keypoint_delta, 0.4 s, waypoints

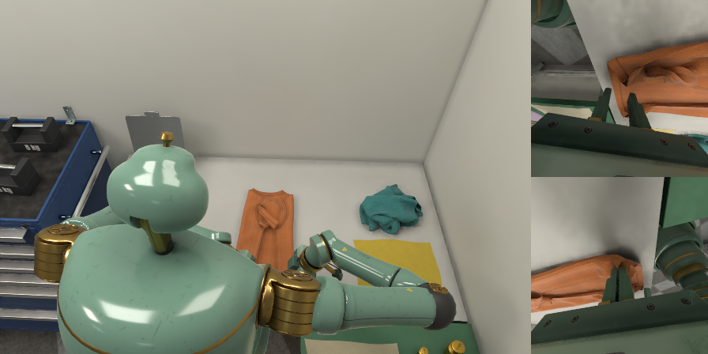R 59 1085 583, -42 91 2, -6 -1 -100, 2. L -40 1090 559, 46 87 -16, 33 0 94, 30. Base. Camera 1131, -1 74 68, 100 1 0

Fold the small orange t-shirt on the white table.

R500500500499500496500500505 L503510499500500501500500501 B500500500
